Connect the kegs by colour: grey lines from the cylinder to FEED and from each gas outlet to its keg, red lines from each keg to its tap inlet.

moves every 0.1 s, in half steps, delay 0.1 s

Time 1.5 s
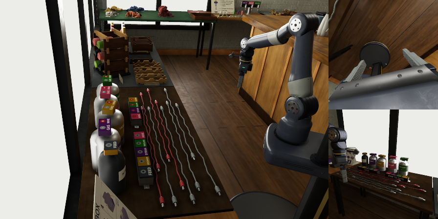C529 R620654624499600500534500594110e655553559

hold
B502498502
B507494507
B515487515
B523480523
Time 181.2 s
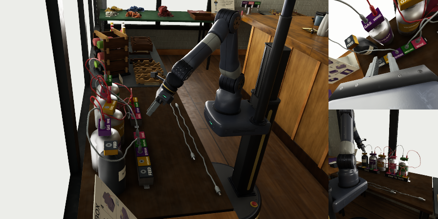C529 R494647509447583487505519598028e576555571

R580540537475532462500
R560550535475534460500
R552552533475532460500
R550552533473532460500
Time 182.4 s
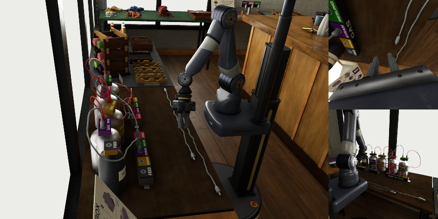C529 R533679531503588452584524549028e570555580

R548564529476530466500
R542566519478528468500
R534566506480524474500
R522556494486516482500
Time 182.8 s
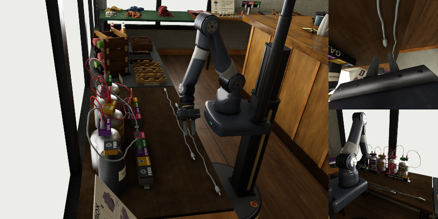C529 R543694537512576436596507526028e550565579

R510538488494508490500
R504520492
hold
hold
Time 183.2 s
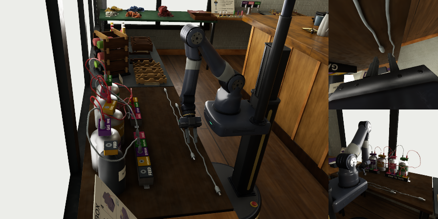C529 R546703535513571431598500518028e537576575

hold
hold
R500500500498500500500
R500500498
hold
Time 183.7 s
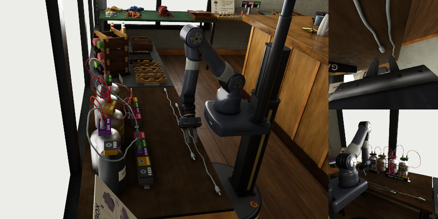C529 R546703535513570430598500518028e537577575

hold
R500500500500500500497
R500512488502502500500
R500526474
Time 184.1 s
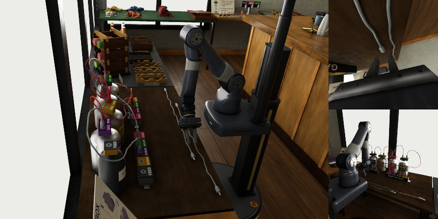C529 R546703534513571430598500518025e537577575

R504536464
R507540460
R506536466
R504526478
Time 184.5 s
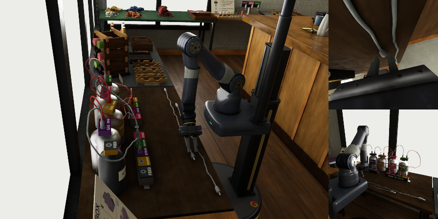C529 R547712526513571431598499518025e535584565

R502516490
R502510498
R500506502
R500502502500500500475
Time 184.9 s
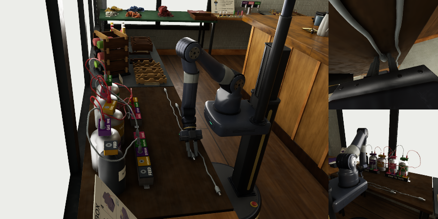C529 R548715523513571431598500517025e533589560

hold
R502502502500500500500
hold
hold
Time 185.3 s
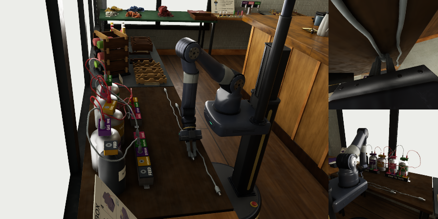C529 R547715523512571430599500517016e533589560

hold
R502476504506496500500
R498452506510492502500
R492446504516486504500
R486452502524480506500
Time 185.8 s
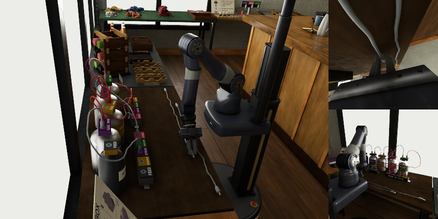C529 R547710524513573433598500520016e538582562

R478462496526478508500
R472470492524480508500
R470476488522480508500
R468476488522480508500
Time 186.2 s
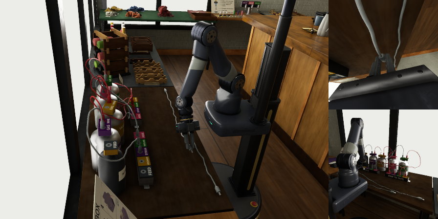C529 R542702523518584450594500535016e550570564

R466474488524478510500
R464470486526476514500
R460468481528474518500
R452462479530470520500
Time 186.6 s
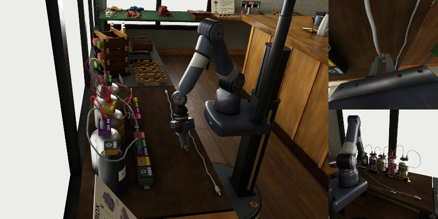C529 R535696519518593469587500550016e557567563

R446458479534466524500
R442458477534464528500
R442468475532464532500
R440478473530464534500
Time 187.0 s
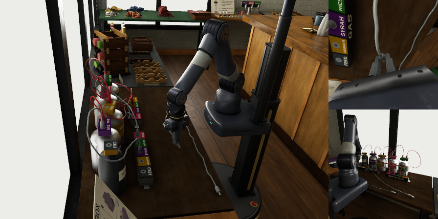C529 R524687513505600495572500570016e562566558

R440490473526464534500
R438496473524464536500
R436500471521462540500
R438502471517462542500
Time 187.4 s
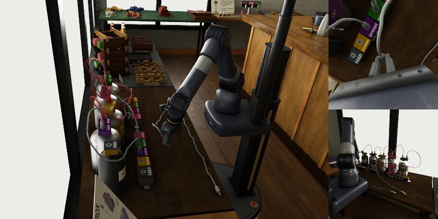C529 R510685507478597513550500587016e563571550

R438502471515464542500
R436504473513464542500
R436508481508466536500
R438512491506472530500
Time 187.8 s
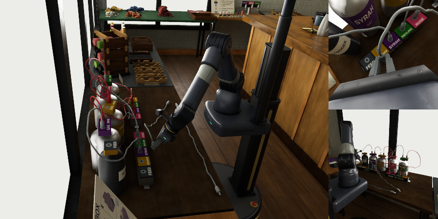C529 R496685500446583514525500597016e563577542

R450514499504480522500
R464512504502488514500
R482506506500494508500
hold
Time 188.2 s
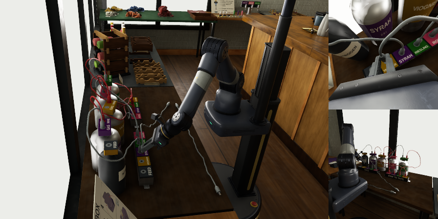C529 R485688499430572507509500600016e559581540

hold
hold
hold
hold
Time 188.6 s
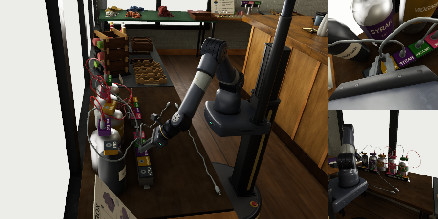C529 R484688499429571506508500600016e558582540

R500498504
hold
hold
hold
R504514502
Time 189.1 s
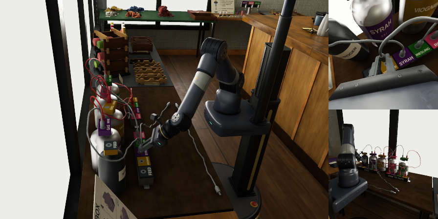C529 R484688499429571506509500600016e558581540

R504530500
R504536500
R504534502
R502524502
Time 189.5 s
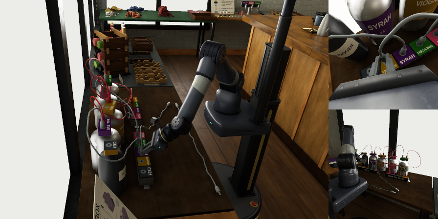C529 R485694499430571506509500600016e557585538

R502518502
R502514502
R502514502
R500508502
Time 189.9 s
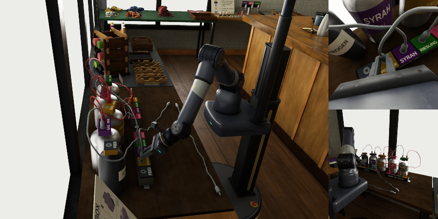C529 R485699499429571506509500600016e556588536

hold
R502502502
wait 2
R502512502
R502524502
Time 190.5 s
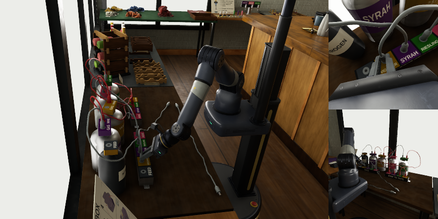C529 R485700499429570506509500600016e555589535

R502530502
R502532504
R502538504
R502534504
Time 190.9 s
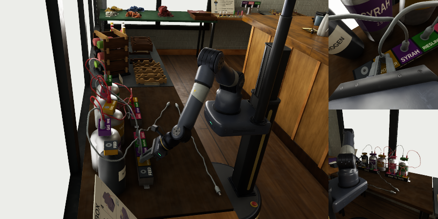C529 R485703499428569506509500600016e555592534

R502536504
R502534504
R502520504
R502506504
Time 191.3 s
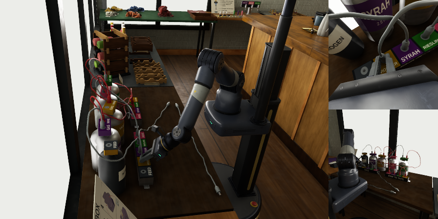C529 R485703499427568506509500600016e555592533

R502500504
R502494504
hold
hold
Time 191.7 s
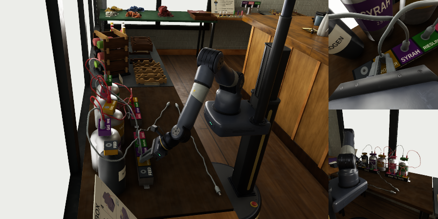C529 R485703499429570506508500600016e555591534

R502498502500500500500
hold
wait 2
R502498502500500500512
hold
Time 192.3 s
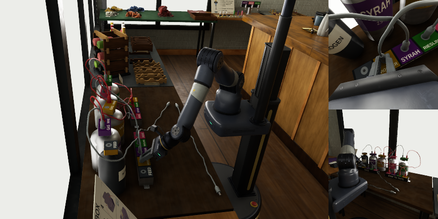C529 R485703499429570506508500600016e555591534

hold
hold
R508490502
R526470502500500498500
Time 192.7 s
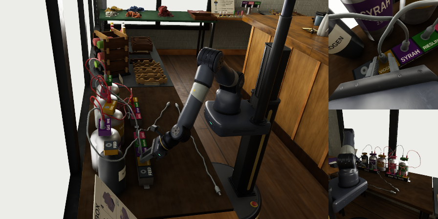C529 R485702499429570506508500600028e555590535

R546450511506496498500
R560430535520486496500
R561424563532476494500
R555426583538470493500
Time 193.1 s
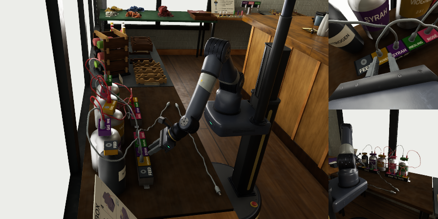C529 R495691504430571508501490599028e562581538

R549430593544468493500
R547430597546466493500
R543436603546466491500
R533456610546470487500
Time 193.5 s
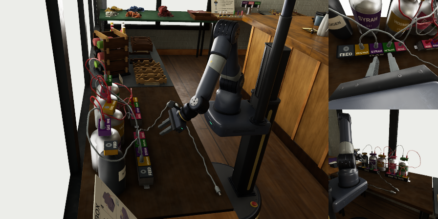C529 R506675523432572513475460588028e571564553

R520480618548476483500
R510496624550480481500
R504504632550484477500
R504508634548486473500
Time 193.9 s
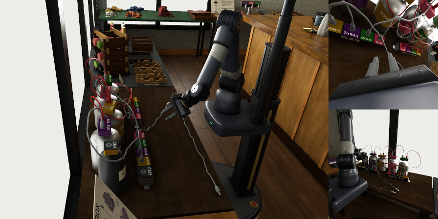C529 R510671549438573527454437563028e576557567

R504510634546488471500
R504510638544492467500
R504514638541494463500
R504522634537498458500
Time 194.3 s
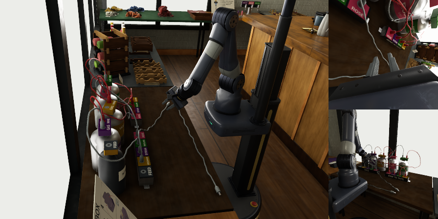C529 R511673578452574547434434536028e572555574

R504532630533502456500
R504542628527506456500
R504546626521508456500
R504546626517508454500
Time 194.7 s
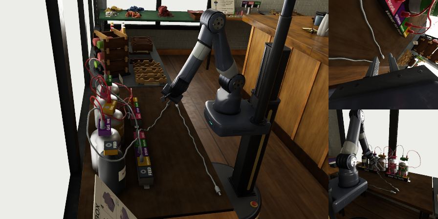C529 R512681606477574564415453524028e560559580

R504548624511508456500
R504548622507508460500
R504548616503508462500
R505550598498506466500
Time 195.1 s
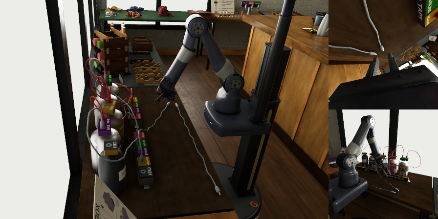C529 R513691633505572569406480527028e543569592

R507552578498504472500
R507546550498500480500
R506534526498500486500
R504516510
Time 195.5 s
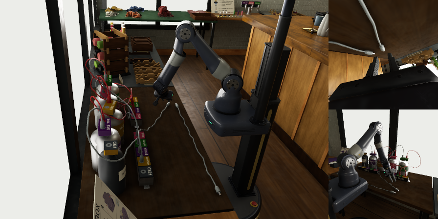C529 R514702648520571568404500529028e532579604

R500504502
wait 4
R502500500
R502500498
hold
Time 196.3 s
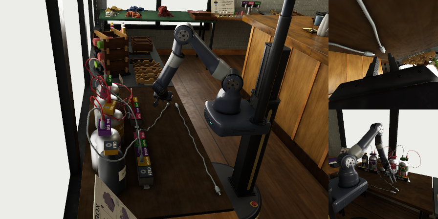C529 R514703648522571567404501529028e530581605

hold
hold
R506512514500498502497
R512526526
R515536538
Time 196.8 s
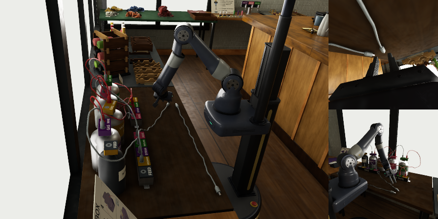C529 R515704649521571568404501529025e529582606

R513542542
R512536536
R508526522
R504518510
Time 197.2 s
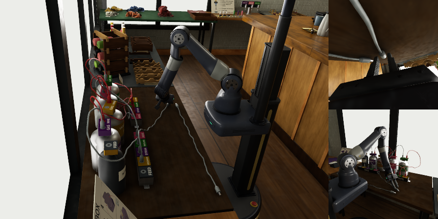C529 R518713657521571568404501529025e526589613

R502512504
hold
R502502500500500500475
hold
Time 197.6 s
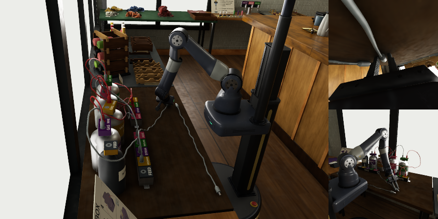C529 R518715659520570568404500529025e524591614

hold
hold
R502502500
hold
hold
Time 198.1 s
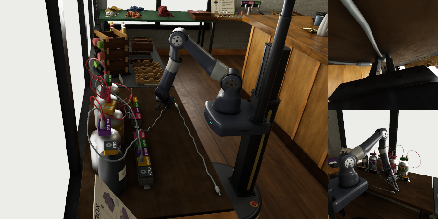C529 R518715659520570568404500529016e524591614

hold
R502476496496502502500
R498448488492506502500
R488428464482514506500
R483422436472522510500
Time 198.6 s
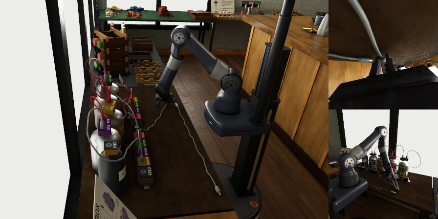C529 R517710658521573566405500530016e528586613

R477424414466526514500
R473430402466526518500
R469430394466528520500
R469430394464528520500
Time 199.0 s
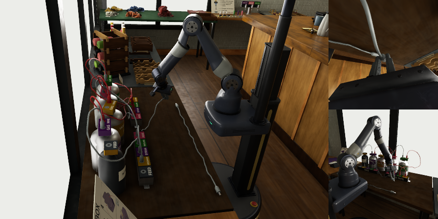C529 R512694640522587544411499547016e542569607

R469430394464528522500
R469430394466528526500
R469430394468528526500
R469428392470528528500
